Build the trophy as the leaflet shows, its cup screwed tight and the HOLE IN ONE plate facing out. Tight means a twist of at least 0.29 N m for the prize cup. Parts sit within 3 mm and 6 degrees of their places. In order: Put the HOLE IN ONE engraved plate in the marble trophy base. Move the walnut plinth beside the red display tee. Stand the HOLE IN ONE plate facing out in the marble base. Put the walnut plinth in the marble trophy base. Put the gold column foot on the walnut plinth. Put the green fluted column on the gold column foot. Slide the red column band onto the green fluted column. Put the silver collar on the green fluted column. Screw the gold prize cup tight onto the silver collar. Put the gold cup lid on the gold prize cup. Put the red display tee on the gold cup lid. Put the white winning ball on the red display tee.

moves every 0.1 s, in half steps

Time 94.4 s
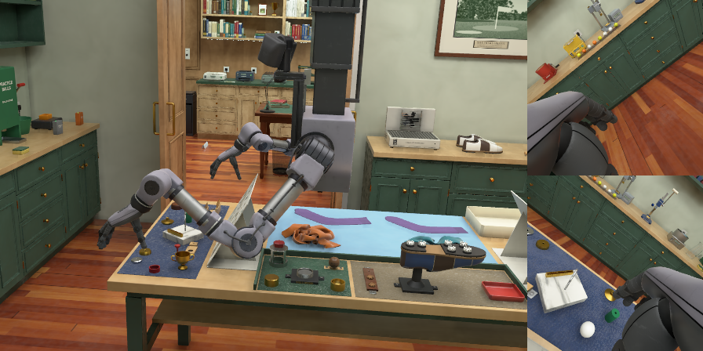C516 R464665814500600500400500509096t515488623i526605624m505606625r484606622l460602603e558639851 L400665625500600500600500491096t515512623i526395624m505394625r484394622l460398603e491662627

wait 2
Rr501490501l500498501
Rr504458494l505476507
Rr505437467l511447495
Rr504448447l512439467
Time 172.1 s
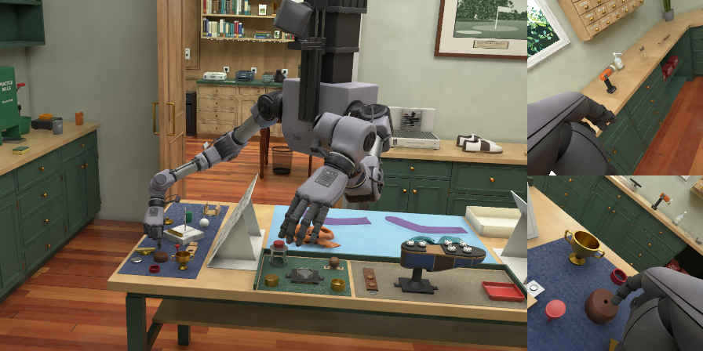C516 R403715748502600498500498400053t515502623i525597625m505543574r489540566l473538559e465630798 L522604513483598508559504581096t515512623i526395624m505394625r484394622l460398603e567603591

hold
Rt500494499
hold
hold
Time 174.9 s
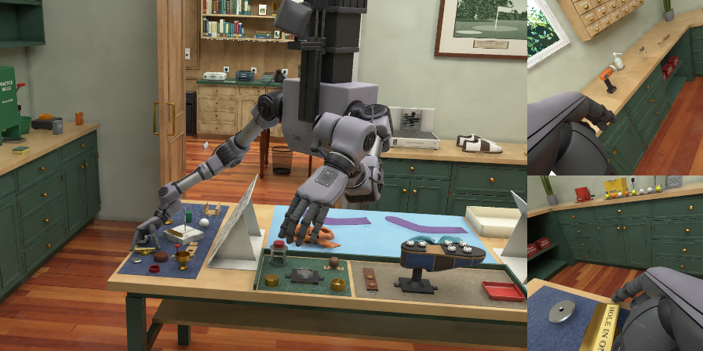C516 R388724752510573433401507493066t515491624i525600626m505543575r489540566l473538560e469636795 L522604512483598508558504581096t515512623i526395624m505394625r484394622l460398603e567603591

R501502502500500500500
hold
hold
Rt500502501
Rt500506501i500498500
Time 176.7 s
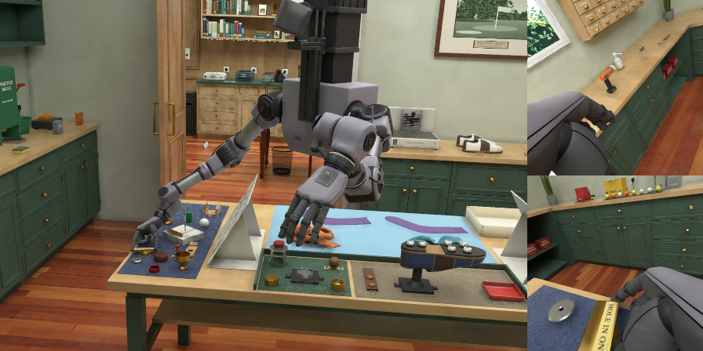C516 R388724752510573433401507493049t514506625i525595627m505544570r489540561l473538556e469636794 L522604513483598508558504581096t515512623i526395624m505394625r484394622l460398603e567603591

R500496500m500500497r500501497l500500498
R500490500
R498484501t503515500i499486502m500500497r500501497l500501498
R498478501
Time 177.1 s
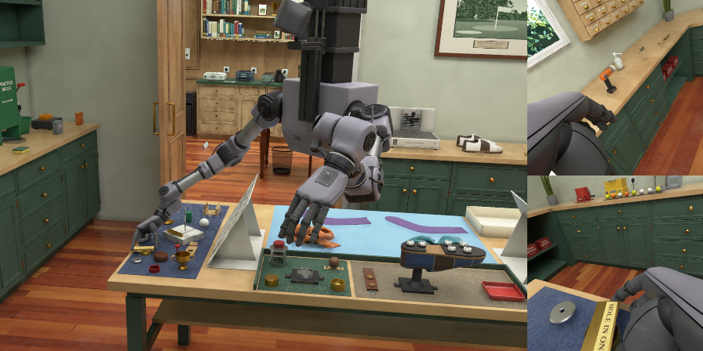C516 R388723752510573433401507493048t514506625i525596627m505544566r488541558l473538554e469635796 L522604513483598508559504581096t515512623i526395624m505394625r484394622l460398603e567603591

R499470498m500500497r500501498l500501498
R500464500
R503464501
R508468503502498495500m500501499r500501500l500501499
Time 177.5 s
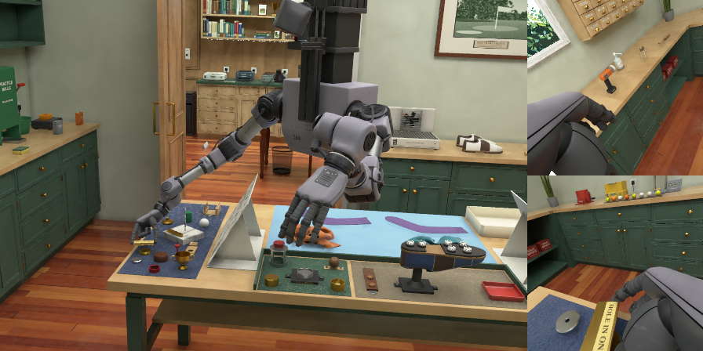C516 R388716752510573433401507493049t514506625i525596627m505544564r488542556l473539552e470630802 L522604513483598508559504581096t515512623i526395624m505394625r484394622l460398603e567603591

R521476501506494489500
R529484504511492481500
R535492508516494477500
R535498512519496475500
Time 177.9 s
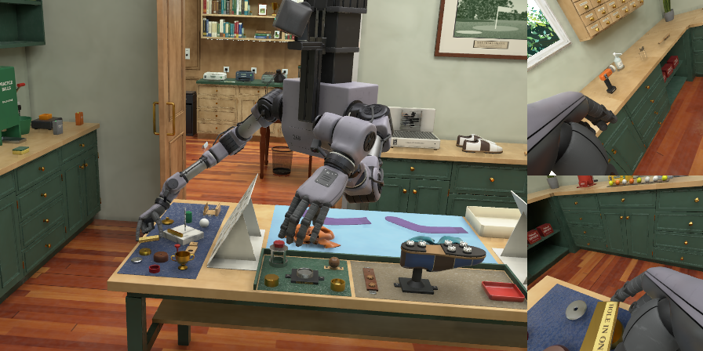C516 R394712754522576439402520490049t514506625i525596627m505545563r488543556l472540551e471624808 L522604513483598508559504581096t515512623i526395624m505394625r484394622l460398603e567603591

R532500516523500478500
R526498517525504482500
R520494519526508485500
R514490520528510489500
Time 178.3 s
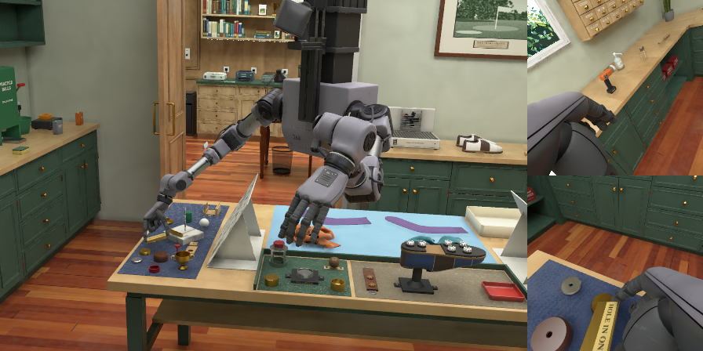C516 R400712758532582453406534497049t515506625i525596627m505545563r488543556l472540551e472621811 L522604513483598508559504581096t515512623i526395624m505394625r484394622l460398603e567603591

R508486521529512495500
R504482518529516502500
R501476515528518507500
R500474518525520510500
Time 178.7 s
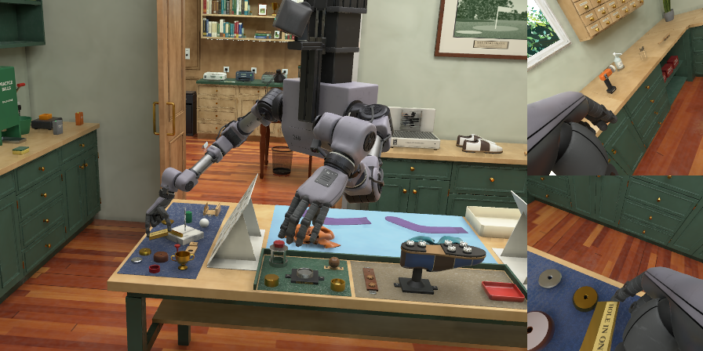C516 R401709762527591468407533515049t515506625i525596627m505545563r488543556l472540551e473617814 L522604513483598508559504581096t515512623i526395624m505394625r484394622l460398603e567603591

R504478538528522513500
R515486559532524516500
R528490582537524518500
R533492593538522520500
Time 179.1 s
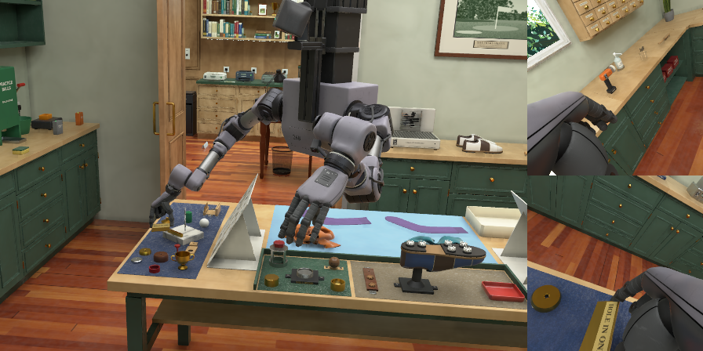C516 R403705775512598487408516536049t515506625i525596627m505545563r488543556l472540551e474611819 L522604513483598508559504581096t515512623i526395624m505394625r484394622l460398603e567603591

R529492579531516519500
R522492556522510514500
R511494528512504507500
hold
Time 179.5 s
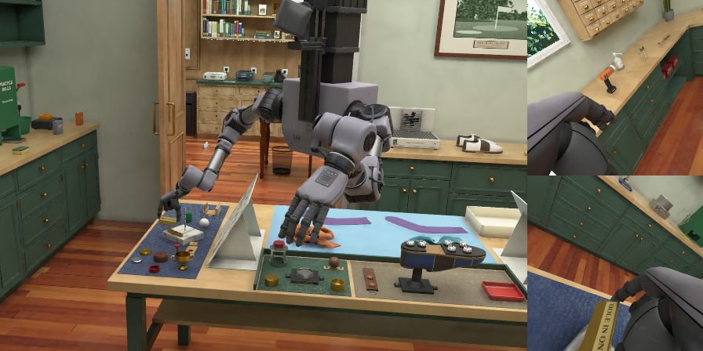C516 R407704788501600503411500545049t515506625i525596627m505545563r488543556l472540551e475606822 L522604513483598508559504581096t515512623i526395624m505394625r484394622l460398603e567603591

R501500502500500500500
R500500500
hold
B501501501
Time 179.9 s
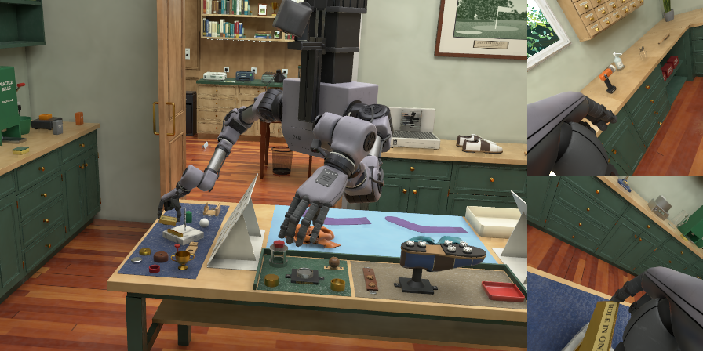C516 R407704788501600503411500545049t515506625i525596627m505545563r488543556l472540551e475605822 L522604513483598508558504581096t515512623i526395624m505394625r484394622l460398603e567603591

B505507511
B513517529
B521527546
B524532553
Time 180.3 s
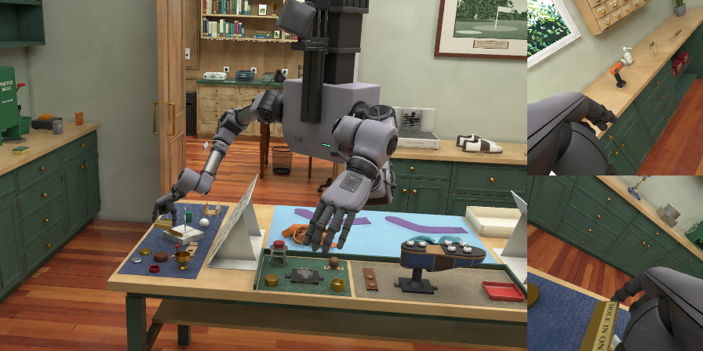C516 R403704770501600503408500539049t515506625i525596627m505545563r488543556l472540551e469605808 L537604503482598506552504585096t515512623i526395624m505394625r484394622l460398603e577603585

B523530549
B516520534
hold
hold
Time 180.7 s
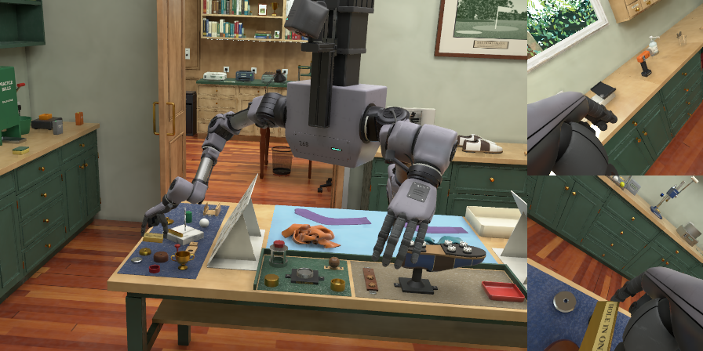C516 R400704740501600503404500529049t515506625i525596627m505545563r488543556l472540551e461605786 L562603490481598504543504590096t515512623i526395624m505394625r484394622l460398603e592603576

hold
hold
hold
hold
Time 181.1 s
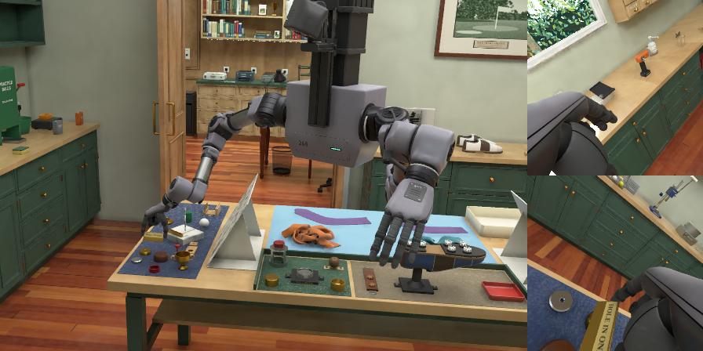C516 R400704742501600503404500529049t515506625i525596627m505545563r488543556l472540551e461605788 L561604491482598505544504590096t515512623i526395624m505394625r484394622l460398603e592603576

hold
hold
R502500504502502499500
R508500521512508497500
